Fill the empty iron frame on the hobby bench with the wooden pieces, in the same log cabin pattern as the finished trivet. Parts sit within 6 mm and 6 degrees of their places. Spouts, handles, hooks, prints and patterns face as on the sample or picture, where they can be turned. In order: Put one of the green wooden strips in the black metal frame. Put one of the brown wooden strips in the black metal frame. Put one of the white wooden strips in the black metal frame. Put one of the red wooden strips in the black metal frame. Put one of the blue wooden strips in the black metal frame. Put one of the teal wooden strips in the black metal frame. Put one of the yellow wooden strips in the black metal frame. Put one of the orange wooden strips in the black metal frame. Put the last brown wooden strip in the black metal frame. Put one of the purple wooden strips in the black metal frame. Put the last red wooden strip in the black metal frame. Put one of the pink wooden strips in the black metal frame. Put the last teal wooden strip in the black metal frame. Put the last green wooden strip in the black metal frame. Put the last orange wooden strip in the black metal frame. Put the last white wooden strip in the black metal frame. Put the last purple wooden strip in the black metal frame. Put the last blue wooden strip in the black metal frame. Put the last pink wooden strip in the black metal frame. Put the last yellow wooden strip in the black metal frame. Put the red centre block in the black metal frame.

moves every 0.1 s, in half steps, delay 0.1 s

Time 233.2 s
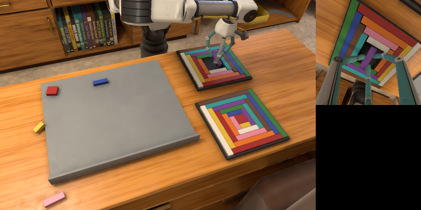C551 R569683460497600509405500470028t500483701i519511699m480511700e490601420

R498516504496498498500
R499518502
R502516501
R503510499
R503506497498500499500e500500500
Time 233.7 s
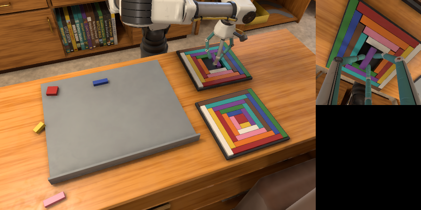C551 R569686460498600508405501469028t500483701i519511699m480511700e490602419

R502504501488500497500
R499506506481500493500
R498512510483500494500
R498518508
R499516506496500500500
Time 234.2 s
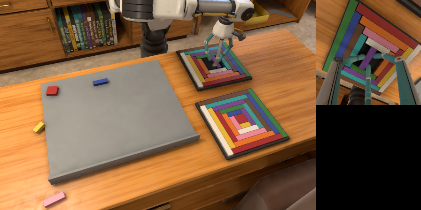C551 R569688460501600500405501469028t500483701i519511699m480511700e491598421

R500508504
hold
hold
hold
Rt500503499i500499500m501500500
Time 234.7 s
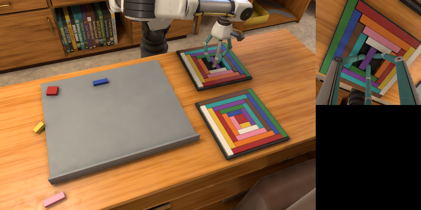C551 R569690460501600498405500469028t500483701i519511699m480511700e491598421

Rt500500501i500500501m501500500
Rt500499500i501500500m499500500
Rt500499500i502500500m498500500
Rt500498499i502501499m497501500
Rt500497500i503501500m497501500
Rm497501500
Rt500496499i501500500m499500500
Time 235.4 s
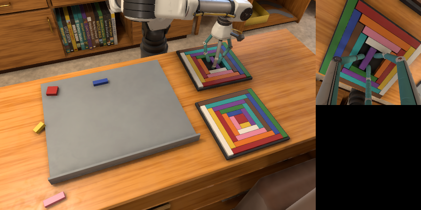C551 R569690460501600498405500469036t500479701i522513700m477513700e491598421

R501496503503500495500t500498499i499499500m502499500
R497496501504500486500t500499499i497498500m504498500
R494494499508500477500
R490492498512502468500
R490492498515502463500
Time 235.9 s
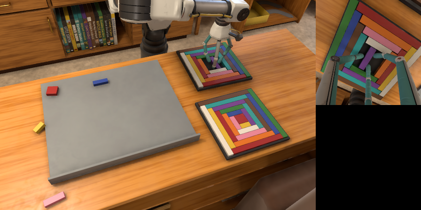C551 R569689460511599502406512469033t500477700i520512700m480511700e483601418

R492494498514502460500
R499496502511500466500t500501500
R512498508e462528487
R524498509504500491500e502512496
R530498512e520502500
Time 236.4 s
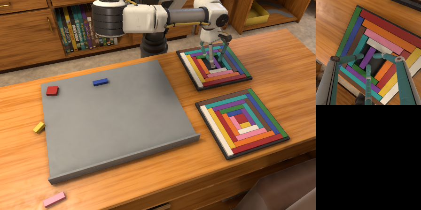C551 R570688460532594509410533471033t500477700i520511700m480511700e470607414

R528498511e522500501
R520498509
R513498506
hold
R503498503
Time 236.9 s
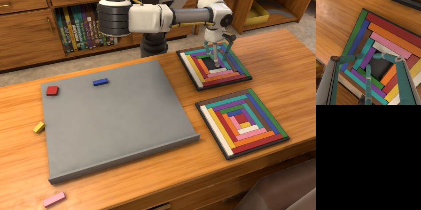C551 R575688461532594510410533472033t500477700i519512700m480512700e474606414

hold
hold
R497498501t500496500i504501500m496501500
R493494501i505501500
R489474499500502500500
R479452497499508502500i501500500
